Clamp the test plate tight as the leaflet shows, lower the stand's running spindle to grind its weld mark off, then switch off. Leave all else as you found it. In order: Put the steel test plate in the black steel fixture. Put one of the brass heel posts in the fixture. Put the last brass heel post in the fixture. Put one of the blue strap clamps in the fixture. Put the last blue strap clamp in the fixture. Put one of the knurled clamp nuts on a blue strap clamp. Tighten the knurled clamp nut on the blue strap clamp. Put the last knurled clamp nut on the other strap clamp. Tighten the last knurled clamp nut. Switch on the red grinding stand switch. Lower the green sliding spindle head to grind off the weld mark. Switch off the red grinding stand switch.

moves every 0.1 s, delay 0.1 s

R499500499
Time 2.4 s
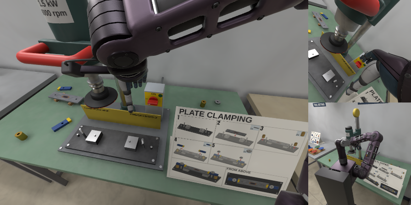C543 R482556314500600500492500600081t513490603i518589604m503590605r489590602l476588586e550494282

R505500498
R516500496
R531499494
R546499491
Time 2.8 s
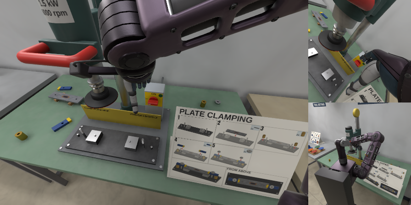C543 R487556313500600500492500600081t513490603i518589604m503590605r489590602l476588586e553494282

R547500491e548509484
R538500492
R522500495
hold
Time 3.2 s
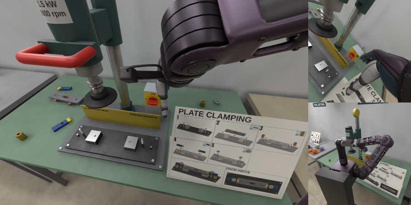C543 R504556310499600500492500600081t513490603i518589604m503590605r489590602l476588586e571498276

hold
R498500500
hold
hold
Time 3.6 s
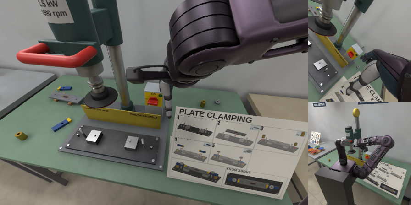C543 R505556310500600500492500600081t513490603i518589604m503590605r489590602l476588586e574499275

R499495499e500495499
R499488499e500488499
R498481500e500481499
R499475500e501479499
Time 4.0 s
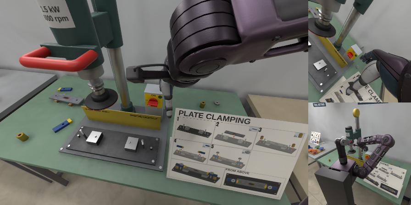C543 R506556310500600500492500600081t513490603i518589604m503590605r489590602l476588586e573499275

R499473499e501478499
R499474499e501478499
R499478500e500478500
R499479500e500478500
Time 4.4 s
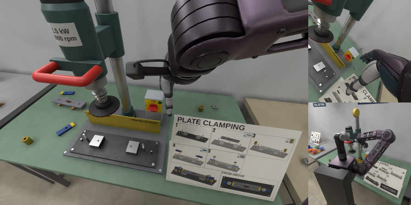C543 R505554310500600500492500600081t513490603i518589604m503590605r489590602l476588586e574499274

R498479500e500479500
R498479499e500480500
R499480499e500480500
R499482499e501480501
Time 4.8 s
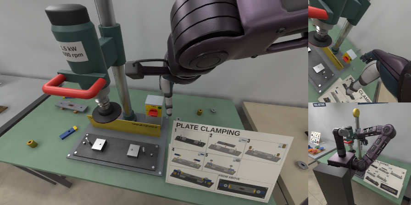C543 R505554310500600500492500600081t513490603i518589604m503590605r489590602l476588586e573499274

R499486500e500480502
hold
hold
hold
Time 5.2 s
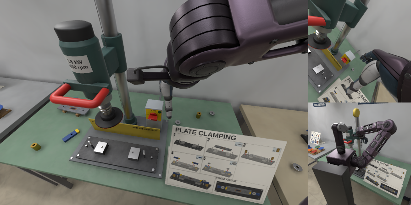C543 R506557310500600500492500600081t513490603i518589604m503590605r489590602l476588586e573498275

hold
hold
hold
R498501500500499500500
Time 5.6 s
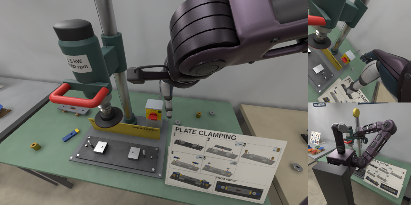C543 R505556310500600500492500600081t513490603i518589604m503590605r489590602l476588586e573498275

R496504500499497500500
R495508501497495500500e502508510
R494512502496493500500e503512515
R493517503496492501500e504516518
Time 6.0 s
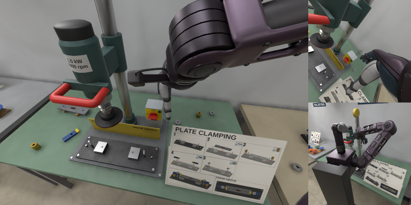C543 R504559310500600497487503599081t513490603i518589604m503590605r489590602l476588586e574500277

R491521502496490501500e504520520
R489524501495488502500e504525523
R489526501494487503500e506529524
R489529500493486504500e507533524
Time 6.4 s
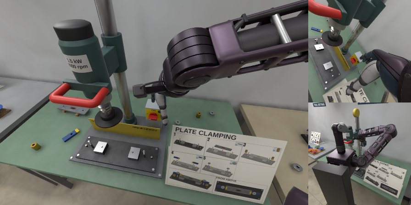C543 R501568311499599490472509596081t513490603i518589604m503590605r489590602l476588586e575508285

R488532498493485505500e507538523
R488535497494484506500e507542521
R489536495494484506500e508547519
R489537493495485507500e509552517
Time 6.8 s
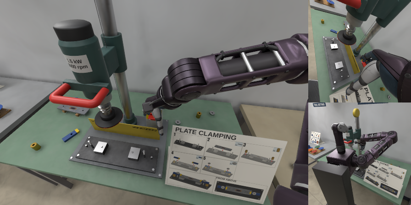C543 R496582310495598480451515586081t513490603i518589604m503590605r489590602l476588586e577523295

R490538491495486509500e509555512
R491539489495486510500e510555506
R493538487496487510500e511554500
R494538486498489510500
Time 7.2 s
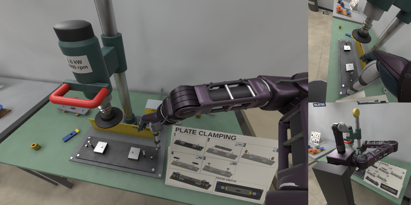C543 R492598306488595471432514572081t513490603i518589604m503590605r489590602l476588586e581546300

R496538484498490509500e512554490
R497537482499491509500e512556485
R499536481499493509500e512551480
R501534479500494508500e512542477
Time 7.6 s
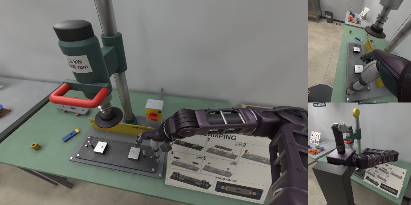C543 R491613299480592466421505561081t513490603i518589604m503590605r489590602l476588586e585568297

R502532478501494507500e511538475
R503531478501495506500e511534473
R504528478501496506500e510529472
R505526478502497505500e510525471
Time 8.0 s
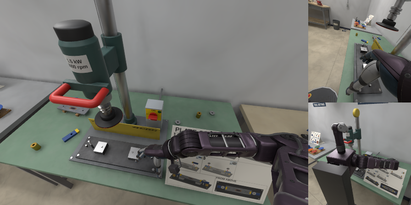C543 R492627291473590465416496555081t513490603i518589604m503590605r489590602l476588586e589584287

R505523478502497504500e509521473
R505520480502498503500e508516475
R505518482502498502500e507513477
R504515484e506510480
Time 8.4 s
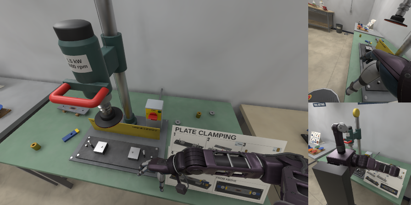C543 R494636282470589467415490551081t513490603i518589604m503590605r489590602l476588586e593593276

R504512486501499501500e505507483
R503509488501499501500e504505486
R502507491501499501500e503503490
R501504494501499500500e502502493
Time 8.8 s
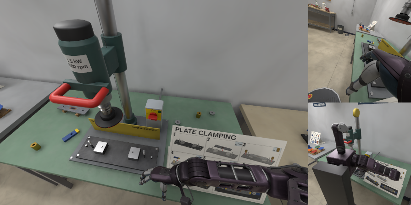C543 R496641277469589468414488549081t513490603i518589604m503590605r489590602l476588586e595597269

hold
hold
hold
hold
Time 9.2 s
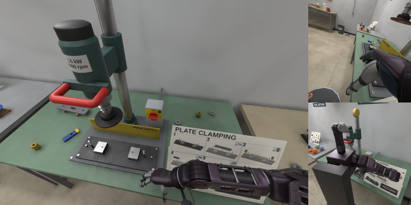C543 R496642276469590468414487549081t513490603i518589604m503590605r489590602l476588586e595597267

hold
R498500500
hold
hold
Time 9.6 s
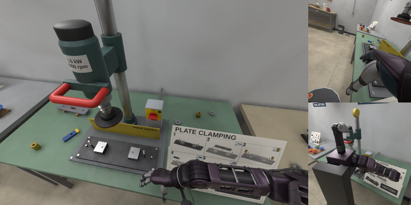C543 R496642276469590468414487549081t513490603i518589604m503590605r489590602l476588586e595598267

hold
hold
Ri501500500r500491501l500498501
Rm501500500r500464495l502480506
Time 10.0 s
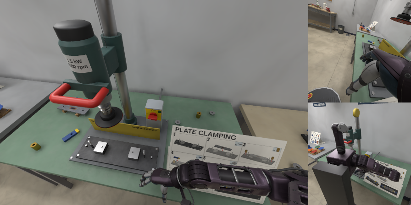C543 R496642276469590468414487549081t513490603i518589604m503590605r489590602l476588586e595598267

Ri502500500m502500500r502446473l505455497
Rr502456456l506448473
Rl504467460
hold
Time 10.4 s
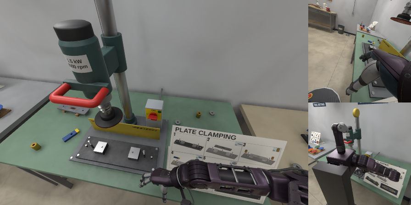C543 R496642276469590468414487549081t513490603i520589604m505590605r491534569l482535574e595598267

Rl500500488
Rr500500498l500500496
Rr500500498 B500502499
B501507498
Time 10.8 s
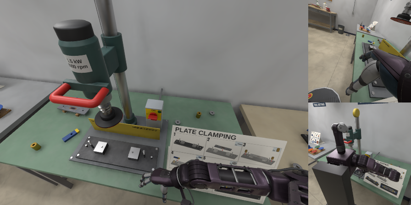C543 R496642276469590468414487549081t513489603i520589604m505590605r491533559l482532552e595598267

Rr500500498 B503514495
B505521493
B506529490
Rr500501499l500501500 B508536488
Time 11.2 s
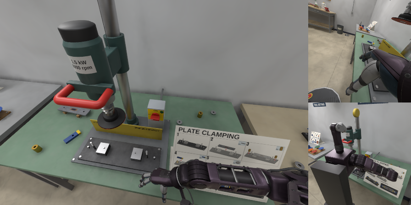C543 R495642276469590468414487549081t513489603i520589604m505590605r491533557l482532550e595598267

B509541486
B510547484
B511552482
B512557480
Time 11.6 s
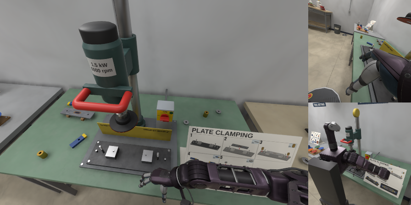C543 R496642276469590468414487549081t513489603i520589604m505590605r491534556l482533550e597598267

B513561479
B514564478
B515567477
B516569477
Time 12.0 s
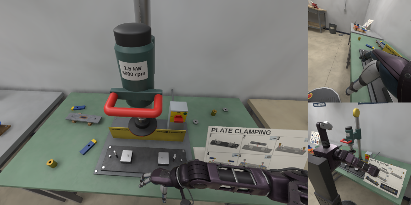C543 R496642276469590468414487549081t513489603i520589604m505590605r491534556l482533550e598598268

B516571476
B516571476
B515570476
B515570476
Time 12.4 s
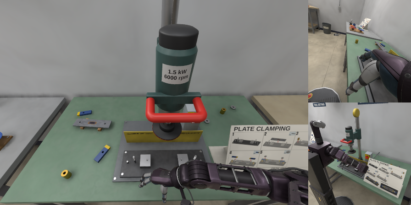C543 R496642276469590468414487549081t513489603i520589604m505590605r491534556l482533550e599598267

B515568476
B515566477
B514563479
B513559480
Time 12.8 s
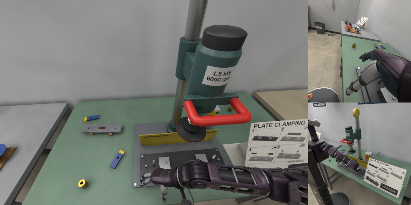C543 R496642276469590468414487549081t513489603i520589604m505590605r491534556l482533550e599598267

B512554481
B511550483
B510544485
B508539487
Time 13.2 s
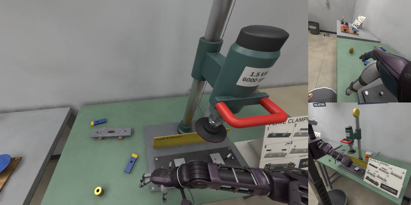C543 R496642276469590468414487549081t513489603i520589604m505590605r491534556l482533550e598598267

B506532489
B505526491
R500500499 B504518494
B502511496
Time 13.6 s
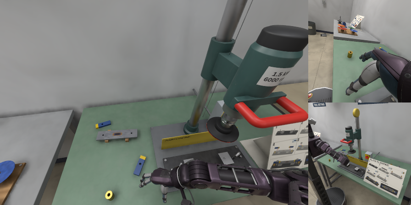C543 R497642276469590468414487549081t513489603i520589604m505590605r491534556l482533550e597598267

hold
hold
R499500501t500501500i500498501m500499500
R492502509t500503501i500496501m500498500
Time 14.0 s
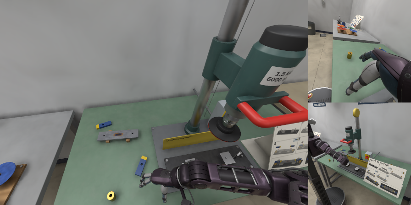C543 R496642276469590468414487549081t513489603i520589604m505590605r491534556l482533550e595598267

R484505519500501499500t500509502i500493502m500496501r500500498l501500498
R474508532500508496500t500502501i500499500m500498500r500500499l501500500
R467509543500515494500r501500500
R463507548500521492500t500497499i500503499r500500501
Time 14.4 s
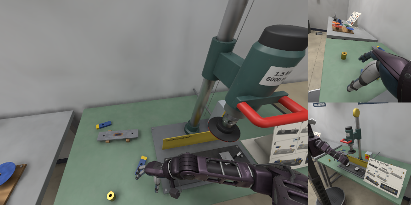C543 R489644286470591470417490555078t513495605i520584606m505586606r492534555l482533550e589602272

R462505549499525491500
R462503549499527491500
R463502549499527492500
R463501550499526494500
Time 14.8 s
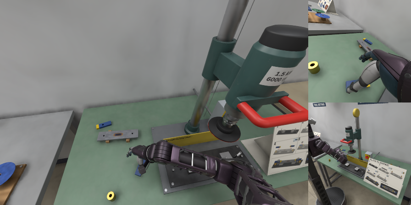C543 R474647307472593478440501580081t513492604i520586605m505587605r492534556l482533550e568614279

R463501550500524496500e444503518
R464500550501523497500e449492523
R466499551503521498500e451486523
R466500552504519500500e450485517
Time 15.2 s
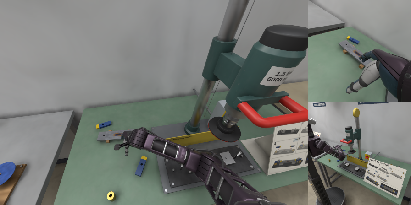C543 R459647328471595486470505595081t513492604i520586605m505587605r492534556l482533550e545615287

R468501550504517501500e450485511
R473506541503512500500e457484509
R480511531503507500500e468482510
R488514519e481485509
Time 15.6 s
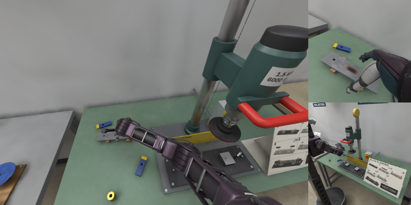C543 R447649347469595495490502599081t513492604i520586605m505587605r492534556l482533550e525608293

R495513510e491489507
R499509503e497494505
R500504501e500496503
hold
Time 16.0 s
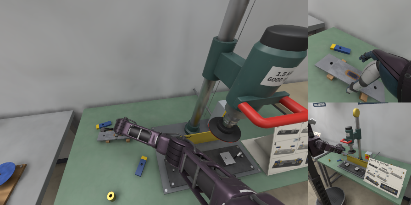C543 R445654351469595497491500600081t513492604i520586605m505587605r492534556l482533550e520603296

hold
hold
R499509499t500502501i500498501m500498500e497499500
R499519499e493498500
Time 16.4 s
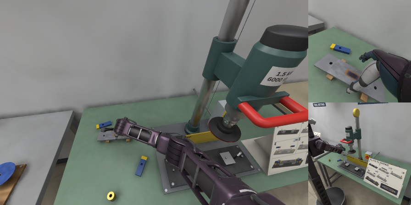C543 R445654351469595497491500600081t513492604i520586605m505587605r492534556l482533550e520602297

R499523499i500498500e491497499
R499521499t500505500i500497500m500495500e491498499
R500516499i500497500m500495500
R500510499t500504500i500496500m500495500
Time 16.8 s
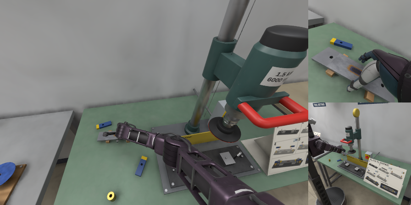C543 R444664351469595497491500600074t513496605i520583606m505583605r492534556l482533550e517602296

R500505499t500503500i500496500m500496500
Rt500503500i500497500
Rt500504500i500501500
Rt500511501i500497501m500495500r500500498l500500498
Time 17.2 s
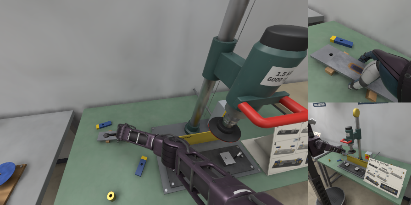C543 R444665351469595497491500600065t513501605i520579606m505578605r492534556l482533550e515602295

Rt500504500i500497500m500495500r500501500l500499500
Ri500498499m500495500r500500501
Rt500495499i500499499m500495500r500500501l500500501
Ri500497500m501500500
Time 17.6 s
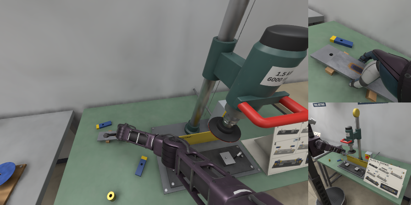C543 R444665351469595497491500600058t513505605i520576605m505574605r492534556l482532550e515602295

Ri500495500m500501500
Rt500499500i500495500
Ri500496500
Rt500513500i500496500m500494499r500500499l500500499
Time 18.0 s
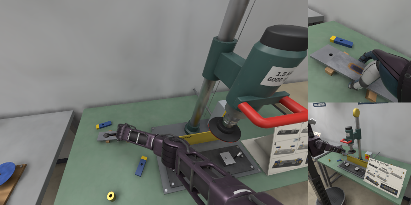C543 R444665351469595497491500600060t513501604i520573605m505574605r492534556l482533550e515602295

Rt501525498i499490499m500488498r500500497l500500498
Rt502534495i499485499m500484497l501500498
Rt502530495i499484499l501500498
Rt502532493i499482498m500482496r500500498l501501498
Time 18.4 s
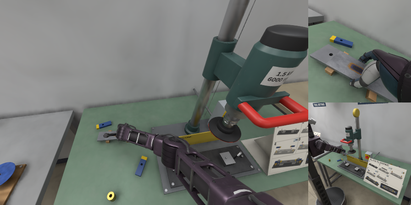C543 R444666351469595497491500600052t513507605i520572605m505572605r492534553l482533548e515602295

Rr500500498
Rr500500498l500500498
Rm499483496r500500498l500500498
hold
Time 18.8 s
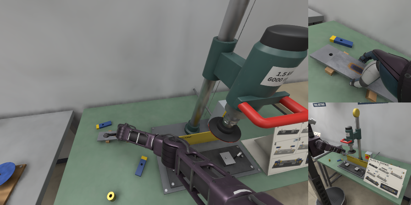C543 R444666351469595497491500600052t513507605i520572605m506571605r492534551l482533546e515602295

Rr500500498l500500498
hold
hold
R500498498r500501499l500501499
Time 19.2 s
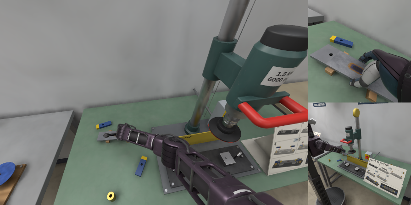C543 R444666351469595497491500600052t512507605i520572605m505571605r492534549l482533544e515602295

hold
hold
R500498499
Ri499482498r500501499l500501499
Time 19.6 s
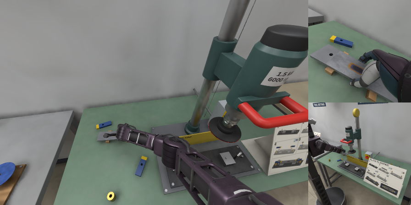C543 R444666351469595497491500600052t512507605i520572605m505571605r492534548l482534543e516602295

R500495499
R500490498
R500480496e510493509
R500471491e517488514
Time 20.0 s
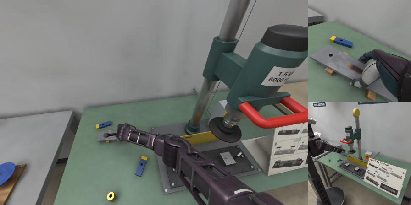C543 R445664350469595497491500600052t511507604i520571605m505571605r492535547l482535543e517602295

R503463477502501501500e526493513
R505462464505502502500e531502506
R507468453509503504500t506532493r499501500e529511497
R510478448511504506500e525518490
